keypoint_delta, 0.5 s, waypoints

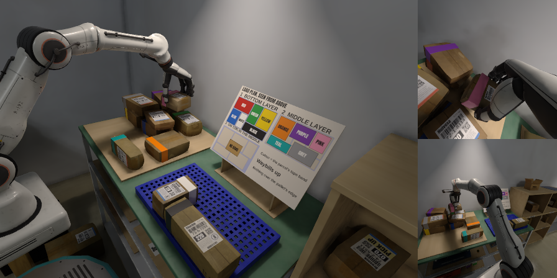R -140 423 1117, -1 100 0, 63 1 78, 95, tips 22 8 177, 30 124 178, 5 125 177, -18 124 173, -39 124 155. Base. Camera 625, 4 51 86, 100 -8 0

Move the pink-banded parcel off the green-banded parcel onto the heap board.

R318485422500500520501501478t500518500i500489500m500496499r500497500l500500500 B500500500
